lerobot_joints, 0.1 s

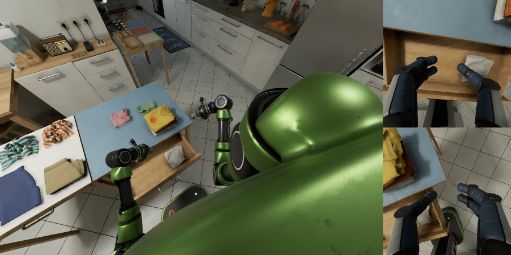R joints 37 -1 122 55 -105 86, 476 -365 946, 44 -2 -90, -29 -95 -12, 38, tips 0 -28 145, 12 27 146, -12 27 146. L joints -20 -4 120 32 -85 114, 458 31 893, 25 -1 -97, 5 -100 3, 38, tips 0 28 145, 12 -27 147, -12 -26 147. Torso joints 628. Base. Camera 89 -41 1620, 43 -30 -85, -58 -82 0
{"right_j1.pos": 36.7, "right_j2.pos": -0.8, "right_j3.pos": 121.9, "right_j4.pos": 54.9, "right_j5.pos": -105.3, "right_j6.pos": 85.7, "right_grip.pos": 30, "right_thumb_x.pos": 0.0, "right_thumb_y.pos": -28.0, "right_thumb_z.pos": 145.5, "right_index_x.pos": 11.5, "right_index_y.pos": 26.9, "right_index_z.pos": 146.2, "right_middle_x.pos": -11.5, "right_middle_y.pos": 27.0, "right_middle_z.pos": 146.3, "left_j1.pos": -20.1, "left_j2.pos": -3.9, "left_j3.pos": 119.6, "left_j4.pos": 32.5, "left_j5.pos": -85.3, "left_j6.pos": 114.1, "left_grip.pos": 30, "left_thumb_x.pos": 0.0, "left_thumb_y.pos": 28.2, "left_thumb_z.pos": 145.3, "left_index_x.pos": 11.5, "left_index_y.pos": -26.7, "left_index_z.pos": 146.6, "left_middle_x.pos": -11.5, "left_middle_y.pos": -26.4, "left_middle_z.pos": 146.7, "t1.pos": 628.2, "forward.pos": 0.0, "left.pos": 0.0, "turn_left.pos": 0.0}

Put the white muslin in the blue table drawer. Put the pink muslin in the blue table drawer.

{"right_j1.pos": 36.7, "right_j2.pos": -0.8, "right_j3.pos": 122.0, "right_j4.pos": 54.9, "right_j5.pos": -105.3, "right_j6.pos": 85.7, "right_grip.pos": 30, "right_thumb_x.pos": 0.0, "right_thumb_y.pos": -28.1, "right_thumb_z.pos": 145.4, "right_index_x.pos": 11.5, "right_index_y.pos": 26.2, "right_index_z.pos": 146.1, "right_middle_x.pos": -11.5, "right_middle_y.pos": 26.2, "right_middle_z.pos": 146.2, "left_j1.pos": -16.0, "left_j2.pos": -1.5, "left_j3.pos": 120.6, "left_j4.pos": 33.6, "left_j5.pos": -88.1, "left_j6.pos": 112.7, "left_grip.pos": 30, "left_thumb_x.pos": 0.0, "left_thumb_y.pos": 28.3, "left_thumb_z.pos": 145.3, "left_index_x.pos": 11.5, "left_index_y.pos": -26.9, "left_index_z.pos": 146.5, "left_middle_x.pos": -11.5, "left_middle_y.pos": -27.5, "left_middle_z.pos": 146.6, "t1.pos": 628.2, "forward.pos": 0.1, "left.pos": 0.0, "turn_left.pos": 0.0}
